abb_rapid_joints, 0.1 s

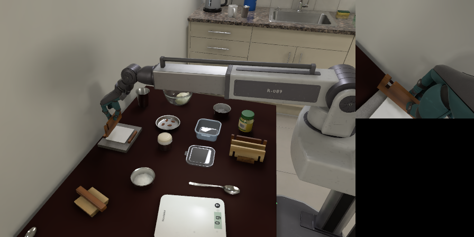R joints -7 86 241 6 -52 -8, 859 137 125, -4 0 -100, 97 24 -4, 4, tips 15 39 122, 23 59 122, 6 57 123, -8 29 64, -17 31 57. Torso joints 625. Base. Camera 239 851 768, 33 -74 -58, -92 -40 0
MoveAbsJ [-7.5,86.3,240.6,5.7,-52.0,-8.4], vmax, fine, tool0;
g_MoveTo 4.0;
Set_thumb [15.2,39.0,122.1];
Set_index [23.4,58.6,122.1];
Set_middle [6.2,57.3,122.8];
Set_ring [-7.7,28.6,63.7];
Set_little [-17.3,31.4,56.5];
Set_torso [625.4];
Set_base [0.0,0.0,0.0];

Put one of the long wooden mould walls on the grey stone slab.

MoveAbsJ [-7.3,85.4,261.4,0.9,-50.2,-0.4], vmax, fine, tool0;
g_MoveTo 0.0;
Set_thumb [14.6,48.1,118.9];
Set_index [22.9,55.7,121.1];
Set_middle [5.4,51.4,119.9];
Set_ring [-7.8,28.6,62.5];
Set_little [-16.2,30.8,58.0];
Set_base [0.1,0.2,0.0];
